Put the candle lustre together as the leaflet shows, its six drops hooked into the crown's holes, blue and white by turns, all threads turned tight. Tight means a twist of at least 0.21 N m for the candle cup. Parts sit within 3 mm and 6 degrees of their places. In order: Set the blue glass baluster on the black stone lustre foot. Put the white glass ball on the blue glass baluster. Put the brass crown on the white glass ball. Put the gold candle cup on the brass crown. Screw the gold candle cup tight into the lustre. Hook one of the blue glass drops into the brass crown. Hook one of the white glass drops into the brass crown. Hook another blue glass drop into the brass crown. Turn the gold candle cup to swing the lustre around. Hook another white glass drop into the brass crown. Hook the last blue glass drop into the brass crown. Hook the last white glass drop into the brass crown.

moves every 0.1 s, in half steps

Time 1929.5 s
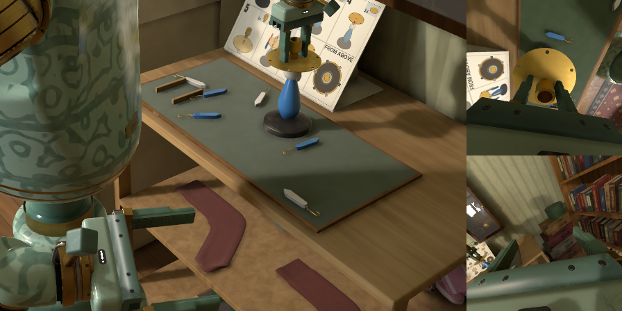C535 R498645409595507531529525408110e376632409 L537689621500600499420499440044e491582642

L498500500
L500500500500500500460
L500500500500500500460
L500500500500500500471
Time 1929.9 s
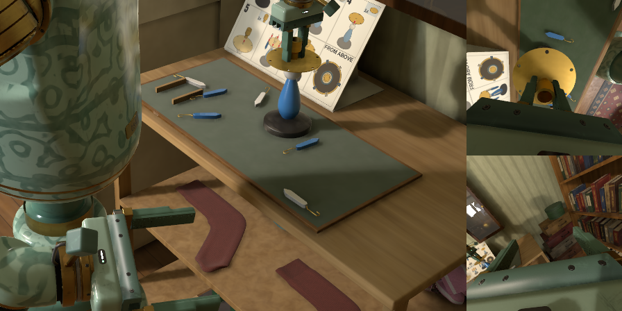C535 R498645409595507531529525408110e376632409 L537689621500600499420499440029e491582642

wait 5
L500502500
hold
hold
L500502500500500500515
hold
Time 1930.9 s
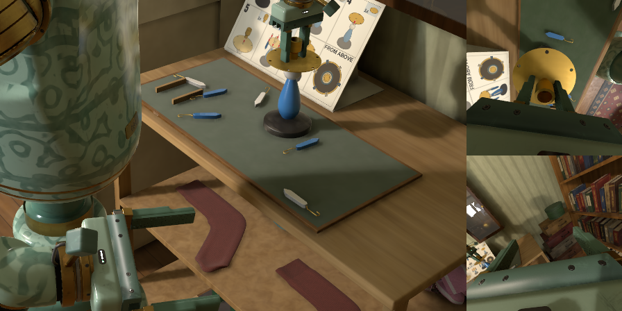C535 R498645409595507531529525408110e376632409 L537689621500600499420500440044e491582642

hold
hold
L498500500500500500460
L498500500500500500460
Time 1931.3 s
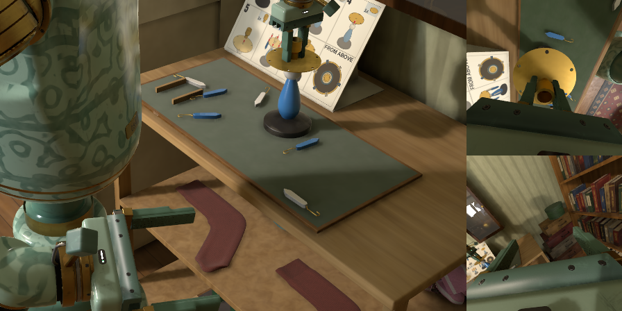C535 R498645409595507531529525408110e376632409 L537689621500600499420500440029e491581642

L500500500500500500471
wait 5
L500502500
hold
hold
L500502500500500500515
hold
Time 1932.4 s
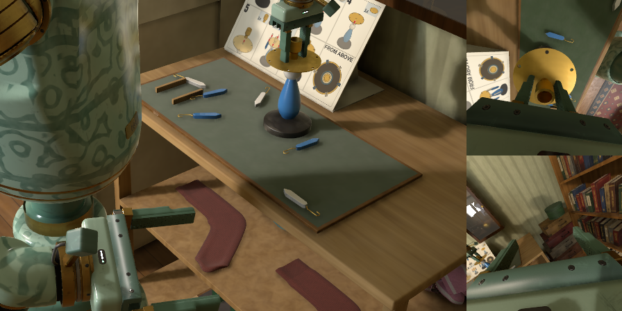C535 R498645409595507531529525408110e376632409 L537689621500600499420500440044e492581642

hold
hold
L498500500500500500460
L498500500500500500460
L500500500500500500465
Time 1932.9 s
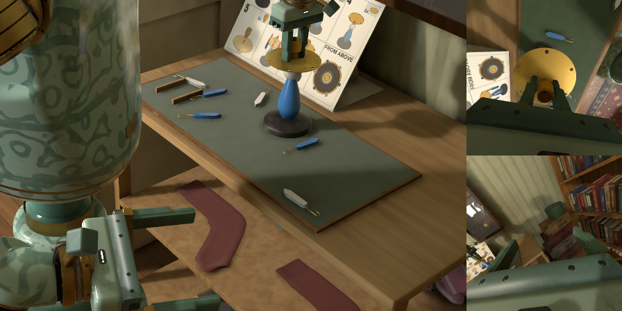C535 R498645409595507531529525408110e376633409 L537689621500600499420500440029e492581642

hold
hold
hold
L500502500
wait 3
L500502500500500500515
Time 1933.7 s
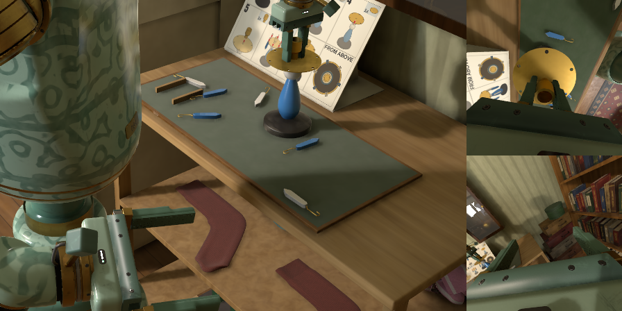C535 R498645409595507531529525408110e376632409 L537689621500600499420500440031e492581642

hold
hold
hold
L500500500498500500460
L500500500498500500460
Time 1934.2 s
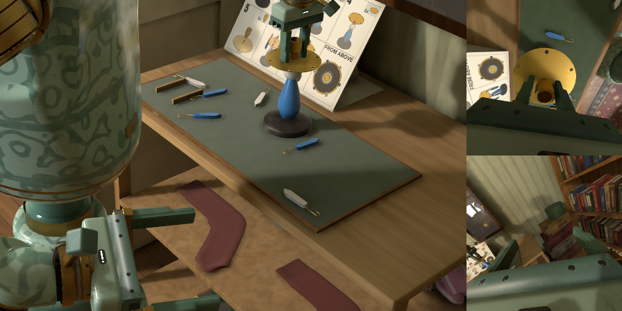C535 R498645409595507531529525408110e376633409 L537689621500600499420499440029e492581642

L500500500500500498461
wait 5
L500502500
hold
hold
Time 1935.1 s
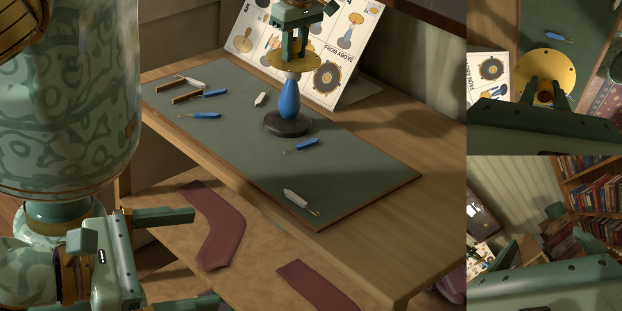C535 R498645409595507531529525408110e376632409 L537689621500600499420500440029e491581642

L500502502500500500515
hold
hold
L498500500
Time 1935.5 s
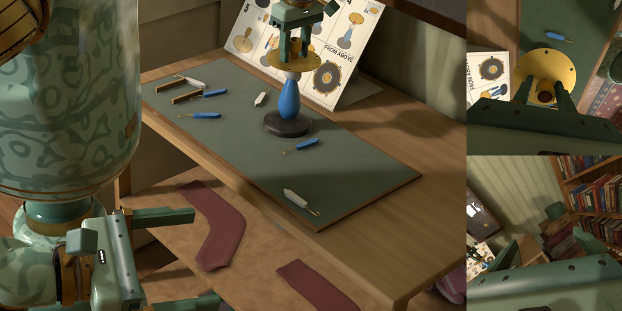C535 R498645409595507531529525408110e376632409 L537689621500600499420500440044e491582642

hold
L500500500500500500460
L500500500500498500460
L500500500500498500461
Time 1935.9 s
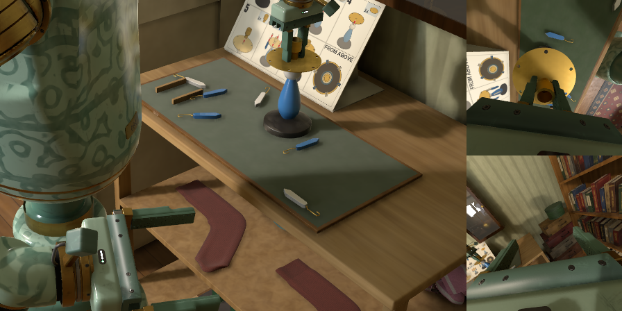C535 R498645409595507531529525408110e376632409 L537689621500600499420500440029e491581642

L500500500500500500500
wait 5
L500502500
hold
hold
L500502500500500500515
hold
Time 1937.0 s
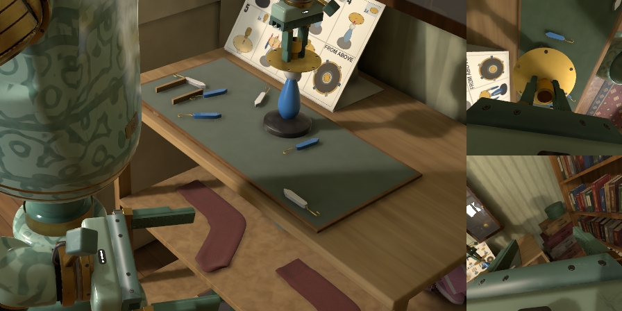C535 R498645409595507531529525408110e376632409 L537689621500600499420500440040e491581642

hold
hold
L498500500500500500460
L498500500500500500460
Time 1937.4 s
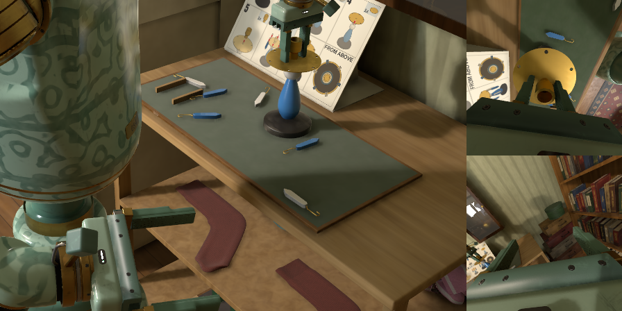C535 R498645409595507531529525408110e376633409 L537689621500600499420500440029e492581642

L500500500500500500461
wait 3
L500502500
hold
hold
L500502500500500500515
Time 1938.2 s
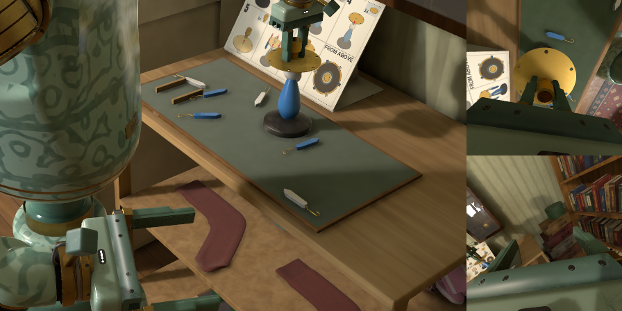C535 R498645409595507531529525408110e376632409 L537689621500600499420500440031e492581642

hold
hold
hold
L500500500500500500460
L500500500500500500460e493508507
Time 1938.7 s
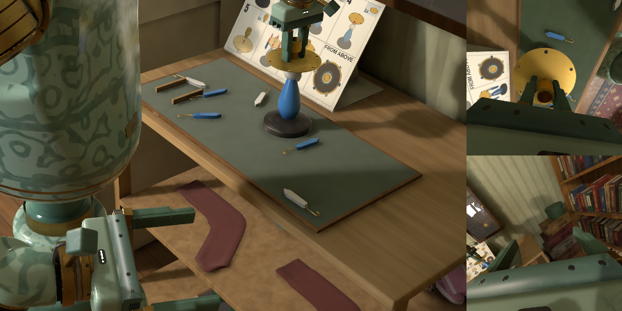C535 R498645409595507531529525408110e376633409 L537689621500600499420500440029e492581642

L500500500500500500471e493508507
Le498504502
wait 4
L500502500
hold
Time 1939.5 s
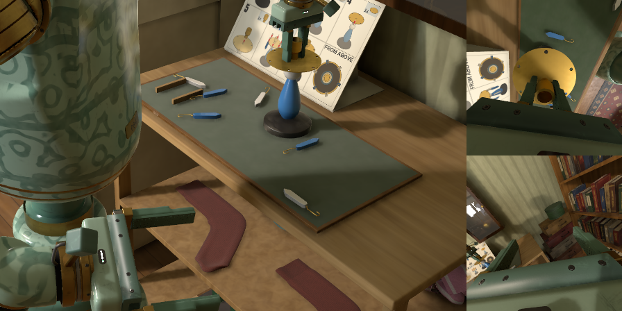C535 R498645409595507531529525408110e376632409 L537689621500600499420500440029e491582643

hold
L500502500500500500515
hold
hold
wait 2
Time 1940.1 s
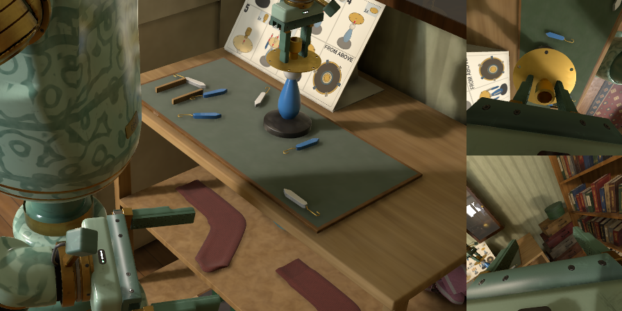C535 R498645409595507531529525408110e376632409 L537689621500600499420500440044e491582643

hold
L498500500498500500460
L498500500498500500460
L498500500500500500468
hold
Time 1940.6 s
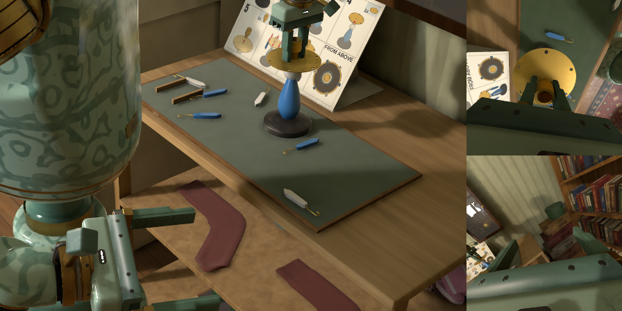C535 R498645409595507531529525408110e376632409 L537689621500600499420499440029e491582643

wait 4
L500502500
hold
hold
hold
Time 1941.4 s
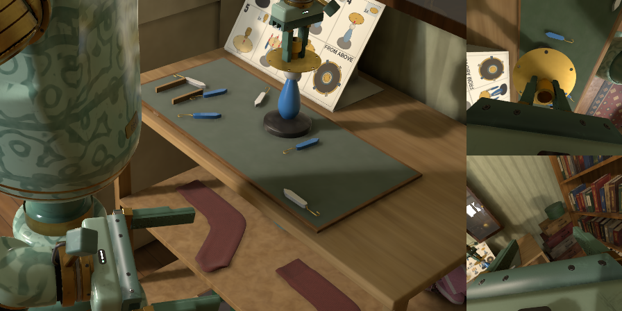C535 R498645409595507531529525408110e376632409 L537689621500600499420499440029e491582643

L498502502500500500515
hold
L500500500
hold
L500500500500500500460
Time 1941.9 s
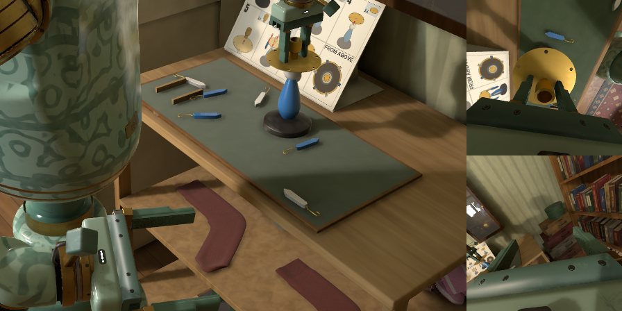C535 R498645409595507531529525408110e376632409 L537689621500600499420499440044e491582643

L500500500500500500460
L500500500500500500468
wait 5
L500502500
hold
hold
L500502500500500500515
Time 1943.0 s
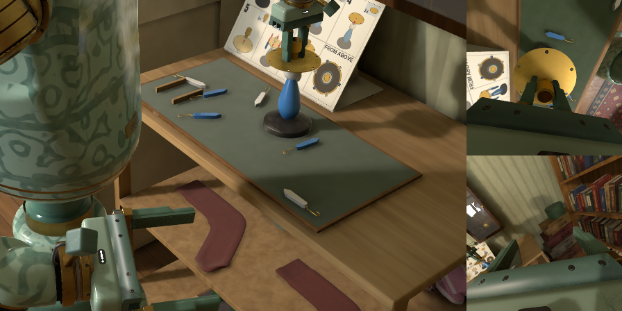C535 R498645409595507531529525408110e376632409 L537689621500600499420500440029e491582643

hold
hold
hold
L498500500500500500460
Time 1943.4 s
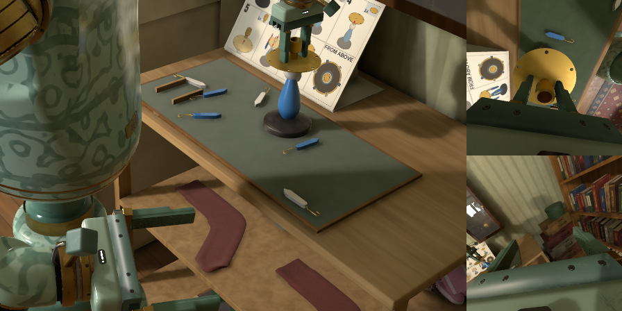C535 R498645409595507531529525408110e376632409 L537689621500600499420500440044e491582643

L498500500500500500460
L500502500500500500461
hold
hold
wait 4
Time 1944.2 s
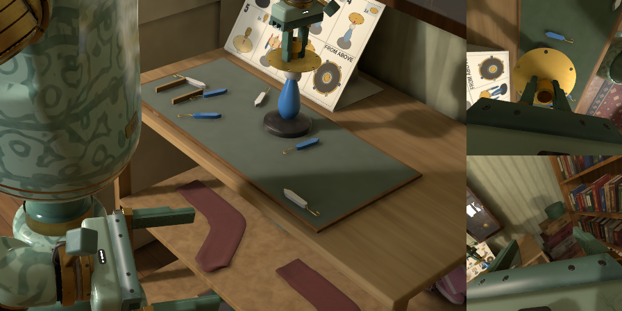C535 R498645409595507531529525408110e376632409 L537689621500600499420500440029e491582643

L500502500500500498515
hold
L500500500500500500500
hold
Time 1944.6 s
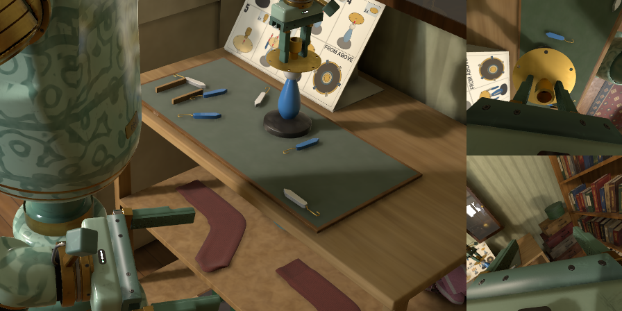C535 R498645409595507531529525408110e376632409 L537689621500600499420500440044e491582643

L500500502500500500460
L500500502500500500460
L500500500500500500460
L500500500500500500490
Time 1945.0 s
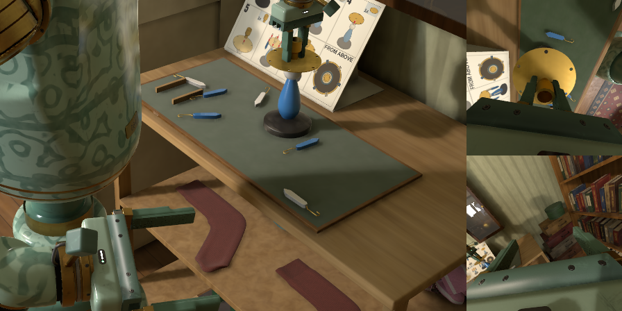C535 R498645409595507531529525408110e376632409 L537689621500600499420500440029e491582643

L500500500500500500490
L500500500500500500490
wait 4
L500502500
hold
hold
L500502500500500500515
hold
hold
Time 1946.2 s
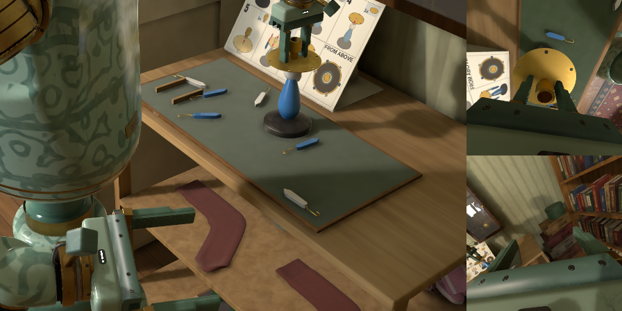C535 R498645409595507531529525408110e376632409 L537689621500600499420500440044e491582643

hold
L498500500500500500460
L498500500500500500460
L500500500500500500471
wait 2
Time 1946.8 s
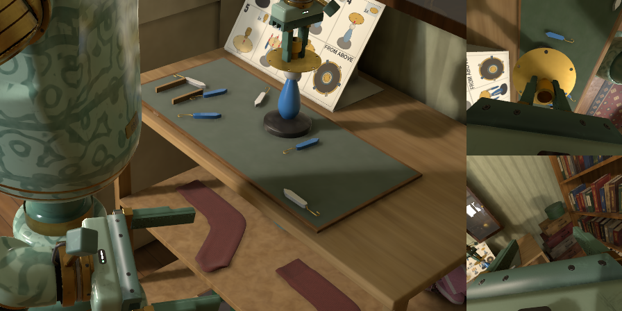C535 R498645409595507531529525408110e376632409 L537689621500600499420500440029e491582643

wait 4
L500502500
hold
hold
L500502500500500500515
hold
hold
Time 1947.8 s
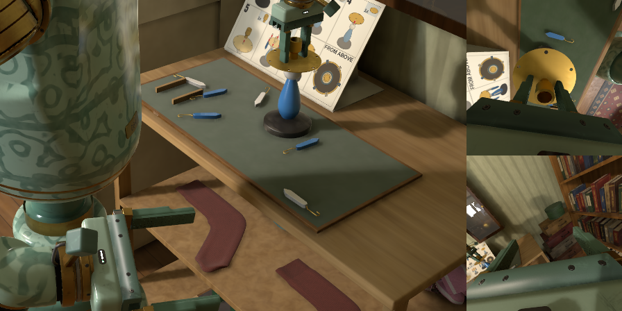C535 R498645409595507531529525408110e376632409 L537689621500600499420500440044e491582643

hold
L498500500498500500460
L498500500498500500460
L498502502500500500464
hold
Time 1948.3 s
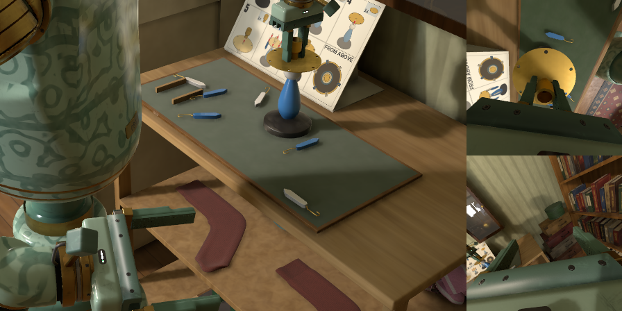C535 R498645409595507531529525408110e376632409 L537689621500600499420500440029e491582643

L500502500
hold
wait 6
L500502500500500500515
hold
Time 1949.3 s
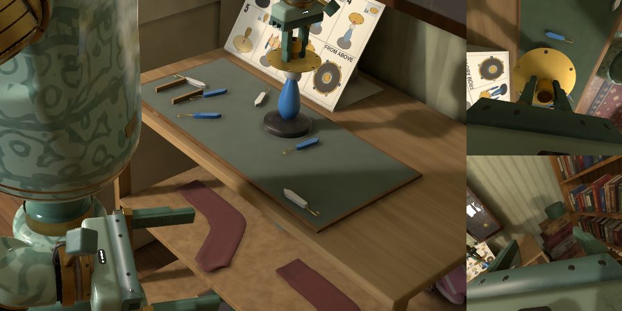C535 R498645409595507531529525408110e376632409 L537689621500600499420499440043e491582643

hold
hold
L500500502500500500460
L500500502500500500460
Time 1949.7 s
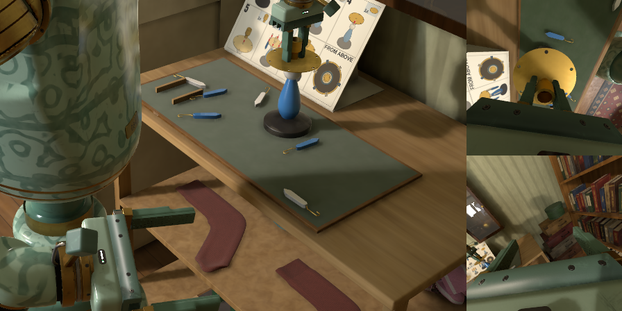C535 R498645409595507531529525408110e376632409 L537689621500600499420499440029e491582643

L498500500500500500471
hold
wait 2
L500502500
hold
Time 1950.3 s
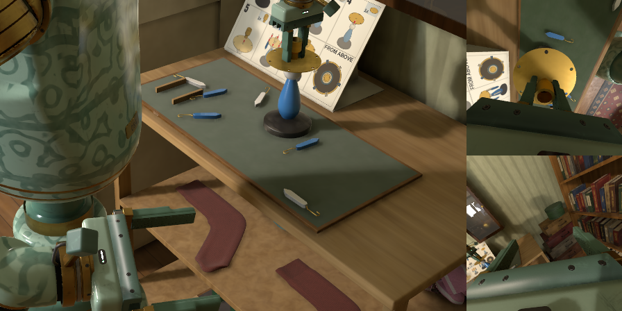C535 R498645409595507531529525408110e376632409 L537689621500600499420500440029e491582643

hold
hold
L498502500500500500515
hold
hold
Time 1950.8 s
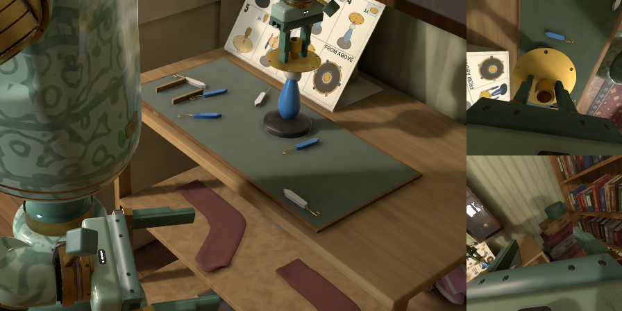C535 R498645409595507531529525408110e376632409 L537689621500600499420500440044e491582643

L500500502
L500500502500500500460
L500500500500500500460
L500500500500500498471
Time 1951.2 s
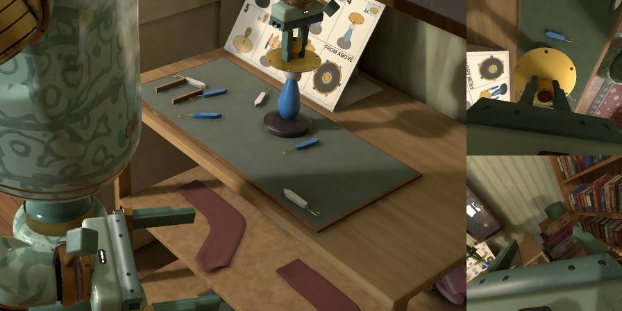C535 R498645409595507531529525408110e376632409 L537689621500600499420500440029e491582643

hold
hold
L500500500500500500500
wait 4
L500502500
hold
hold
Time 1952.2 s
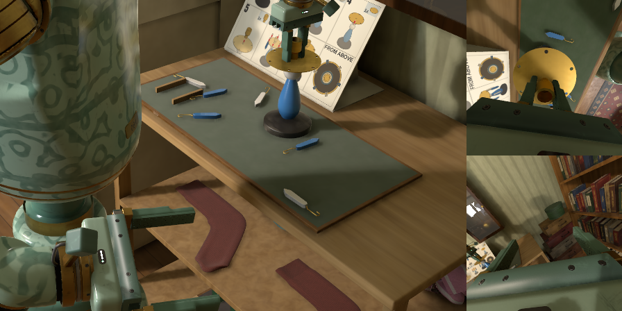C535 R498645409595507531529525408110e376632409 L537689621500600499420500440029e491582643

L500502500500500500515
hold
hold
hold
L500500500500500500460
